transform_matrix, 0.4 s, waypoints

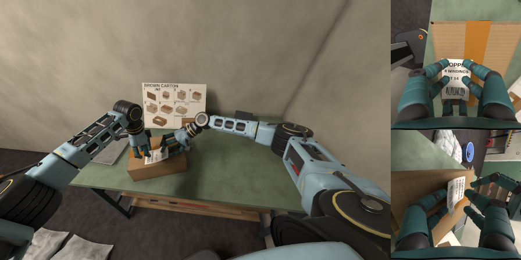R 540 -66 147, 11 80 -59, 8 59 81, 30, tips 19 -23 131, 19 23 131, -19 23 131, -19 -23 131. L 559 27 152, 0 0 -100, 98 -19 0, 23, tips 19 19 131, 19 -20 132, -19 -20 132, -19 20 131. Base. Head -23 43. Camera 131 -34 633, 67 -29 -68, -40 -92 0
right matrix: -0.990 0.084 0.112 0.540 0.140 0.586 0.798 -0.066 0.002 0.806 -0.592 0.147; gripper: 0.030; thumb: 0.019 -0.023 0.131; index: 0.019 0.023 0.131; middle: -0.019 0.023 0.131; ring: -0.019 -0.023 0.131
left matrix: 0.191 0.982 -0.003 0.559 0.982 -0.191 0.004 0.027 0.004 -0.003 -1.000 0.152; gripper: 0.023; thumb: 0.019 0.019 0.131; index: 0.019 -0.020 0.132; middle: -0.019 -0.020 0.132; ring: -0.019 0.020 0.131
base: 0.000 0.000 0.000
head: -0.409 0.749

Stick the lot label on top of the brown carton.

right matrix: -0.990 0.086 0.110 0.540 0.140 0.622 0.770 -0.066 -0.002 0.778 -0.628 0.137
left matrix: 0.191 0.982 -0.001 0.556 0.982 -0.191 0.003 0.010 0.003 -0.001 -1.000 0.128; thumb: 0.019 0.020 0.132; index: 0.019 -0.020 0.131; middle: -0.019 -0.020 0.131
base: -0.001 0.000 0.001
